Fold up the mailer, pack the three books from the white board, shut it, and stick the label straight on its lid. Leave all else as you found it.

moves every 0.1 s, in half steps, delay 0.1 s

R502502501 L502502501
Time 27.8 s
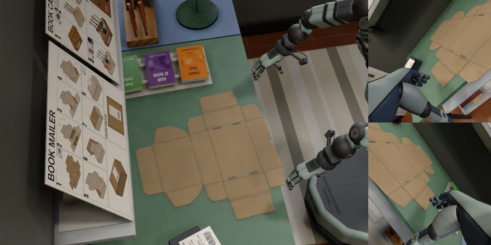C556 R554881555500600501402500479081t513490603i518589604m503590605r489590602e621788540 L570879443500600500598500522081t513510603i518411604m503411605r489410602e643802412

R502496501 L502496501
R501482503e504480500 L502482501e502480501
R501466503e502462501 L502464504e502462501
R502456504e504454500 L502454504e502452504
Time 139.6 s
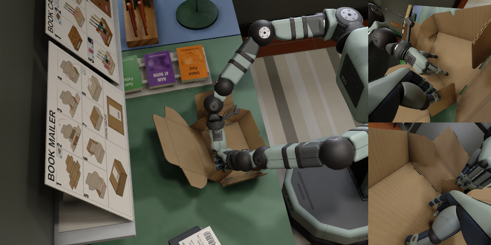C556 R507913490499600500511500401052t517494603i512580605m505537563r491533555e544834560 L508896465473595486532495405000t515468604i516458604m504458605r490464599e582813427

Ri499497501 L536558499498498492500
Ri500496501 L526558495i499509495m501504498
hold
Ri501496501 L502536489
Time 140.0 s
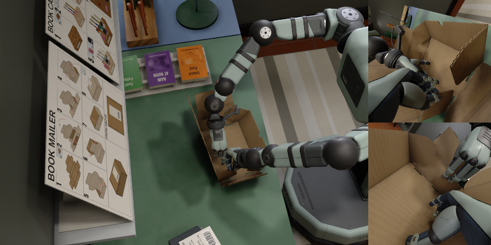C556 R507913491499600500511500401052t516494603i511581606m505537563r491533555e544834560 L517901467473595484532493405000t514469605i520459604m504460603r493474593e584812425

hold
Ri501496501
hold
Ri502497500
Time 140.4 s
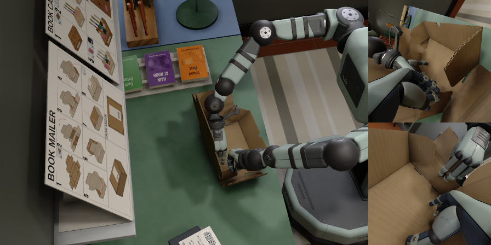C556 R507913491499600500511500401052t516494603i512580606m505537563r491533555e544834560 L517901467474595484532493406000t514469605i522459604m505460603r493474592e584812425

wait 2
Ri502497501
Ri502496501
hold
R502538504i502495501
R504516509i502494502
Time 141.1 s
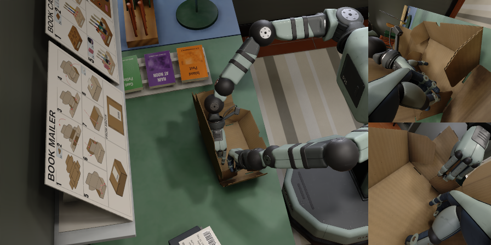C556 R507913490498600500510500401052t517494603i513581605m505537563r491533555e544834560 L517901467474595484532493406000t514469605i522459604m505460603r493475592e584812425

R506488518
R507450523t498499501
R509412524t496497501i500501500 L498528492
R515400528499504502500t496497500i499511498
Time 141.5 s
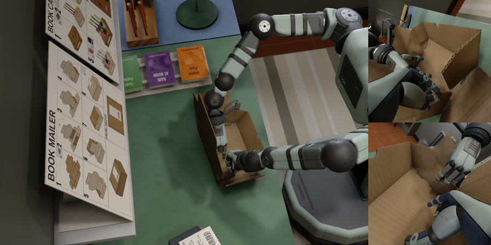C556 R508907494500600503510503401051t516493604i515576607m505537563r491533555e544828563 L516902467474595484532493406000t513468604i522459604m505459604r493475592e584812425

R517404529494508501500t497497499i498512497e516434562 Li495509496m499508497r497487510
R509426524490518501500i499509497
R498450518485526502500 Li495511495m500510496r497488508
R494464513481530505500 Li497514493m502511494r497489507
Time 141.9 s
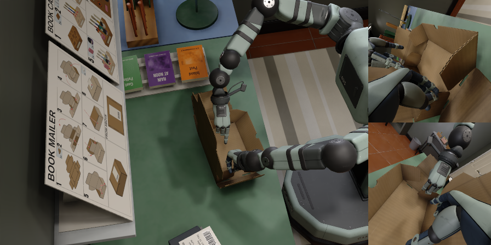C556 R510887500498600496497496400059t513490603i513586605m505537563r491533555e548814579 L516902467475595484532493406000t512465604i520458604m503456606r493474595e584812425

R492470509479532504500
R492474509479532504500 Li496511494m499512493
R492474509481532505500
R495474509481530505500 Lt508476488m496514493
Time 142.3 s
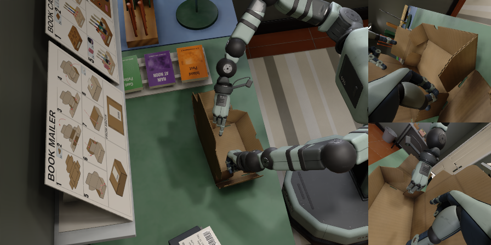C556 R509881501493598484477482404059t512489603i513586605m505537563r491533555e550814588 L516902467475596485532493406000t509465603i518463602m508455606r493474594e584813425

R495474509481530505500
R490476508481532505500 Lt509476488i498505497r497490507
R490478505481532505500
R479484496485532502500
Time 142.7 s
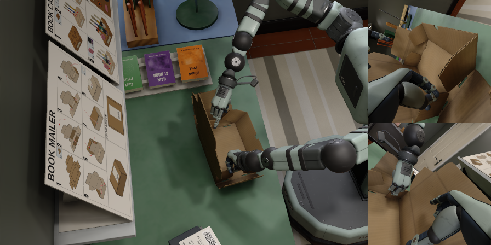C556 R506874503483594471455466417059t512489603i513586605m505537563r491533555e553814598 L516902467475595484532493406000t509464603i517464602m506455606r493474595e584813425

R463490484492534502500 Lt510477489i499506497m498515492
R449502473497536501500e484498453
R440512468499538502500e479504438
R441524471500536500500 Lt512477489i500507496
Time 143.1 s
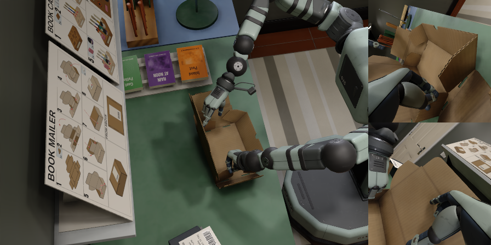C556 R496873498474593473435463434059t512489603i514586605m505537563r491533555e550815589 L516902467475596484532493406000t508464603i516464602m504454607r493473595e584813425

R449534476501532498500i499505498
R499536497503530495500
R556534523504532490500i499506498
R587530537505534489500 Lt514478489m501516491r497491506
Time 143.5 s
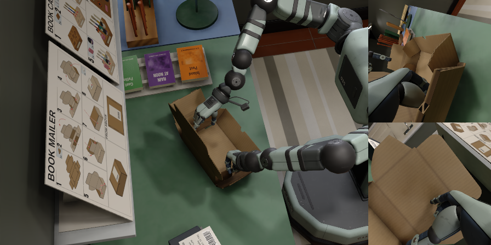C556 R493879497472594480422465448060t512489603i513587604m505537563r491533555e548816581 L515903466475596485532493406000t509463603i516464602m503454607r493473595e584813425

R595530540507532488500i500503499
R595530540507530488500i500499500
R594530539507532488500e504480455
R584526535506530490500e507478443 Lt507476487m501514493r497489507
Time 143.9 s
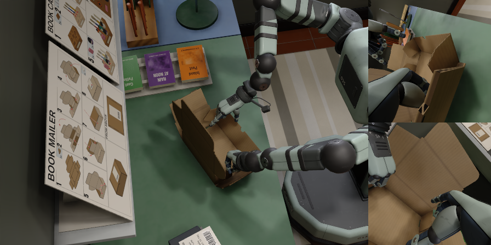C556 R513885506476596490409474467061t512489603i513590603m505537563r491533555e549811577 L516903466475596485532493406000t509463603i516464602m503454607r493473595e584813425

R567522529505524491500e518462441 Lt508477488
R542516519504514493500e519464458 Lm500515492r497490506
Li500507496m498516491
R504504505501502498500
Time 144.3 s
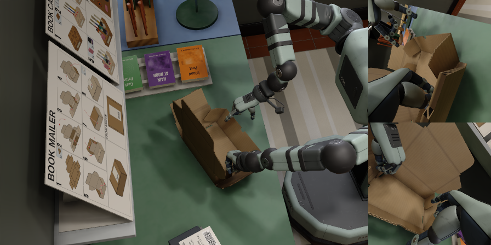C556 R524888511480598495404479480061t512489603i513589603m505537563r491533555e551806566 L516902466475595485532494406000t508463603i516464602m506453607r493473595e584813425

Lt509477488
hold
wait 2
R501502498
R504502498
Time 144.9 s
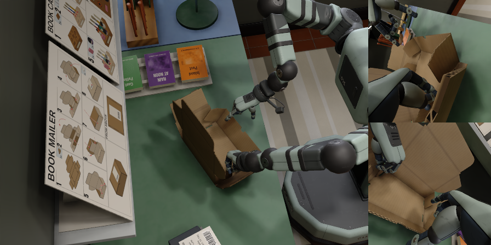C556 R524888512480598496404480480061t512489603i513589603m505537563r491533555e552805566 L516903466475595485532493406000t508463603i516464602m505453607r493473595e584813425

hold
hold
R502502501
Lt509478489m499517491r498491506
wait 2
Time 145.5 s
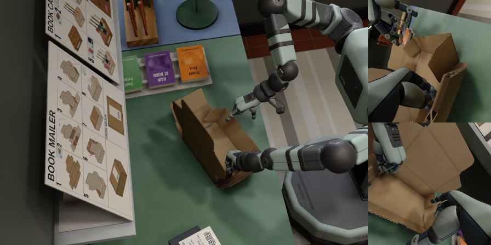C556 R525888511480598496404480480061t512489603i513589603m505537563r491533555e552805565 L516903466475595485532493406000t508463603i516464602m505453607r492473595e584813425

hold
Lr498492505
hold
Rt500497499i501504498m500501504r500500501
Rt500490496i502512495m499512522r500502513
Rt498485491i504515491m498542534r498525538
Rt500484489i504514490m499561525r497557538
Rt499489491i503510492m500558507r498569519
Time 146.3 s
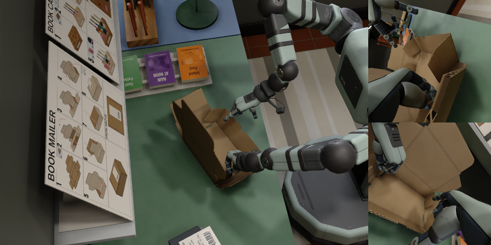C556 R525888511480598496404480480081t512477597i515601597m503560594r490542583e552805565 L516903466475596485532493406000t508463603i516464602m504454607r493473595e584813425

Rt501494494i502507494r500551498 Lt510479489
Rt500497497m500518494
Rt500499498m500508496r501512493 Lt509480489i501506496
Lt509480490
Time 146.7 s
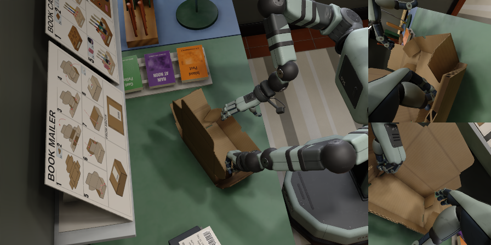C556 R525888511480598496404480480081t512469590i518610590m504608592r489605591e552805565 L516903466475596485532493406000t508463603i516464602m504454607r493473595e584813425

Rt500502502i500497503m500500501 Lm501517490
Rt500508508i500491509m500494506r500498503 Lt509481490i502506497
Rt501514511i500487511m500490509r500490509
Rt501517511i500481512m500482512r499487511 Li501506497
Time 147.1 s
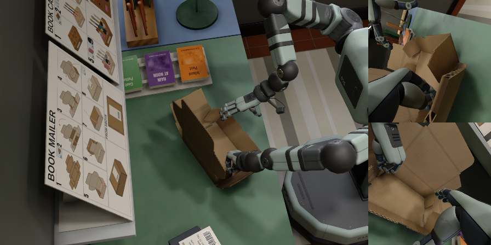C556 R525888511480598496404480480081t512471592i518607593m504609593r490610588e552805565 L516903466475596485532493406000t507463603i515464601m502454606r493473595e584813425

Rt501513507i500486507r500485510 Li503504498m503516491r498492505
Rm500489505r500489506 Lt509482491
Rr500492504 Lt507483491
Li500501499r498493505
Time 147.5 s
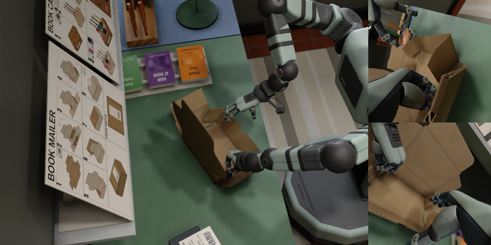C556 R525888511480598496404480480081t513488603i518589604m504591605r490593601e552805565 L516903466475596485532493406000t509463602i519466601m502454606r493474594e584813425

R499502502500498500500t500503501i500494501m500497500r500496501 Lm502517490
R493500500502490501500t500506501i500491501m500494500r500494500 Lt507483492i499502499
R487498502503480499500t500509501i500489501m500491500r500491500 Lt507482492r498492506
R481496505502470497500t500510500i500490500m500490500r500490500
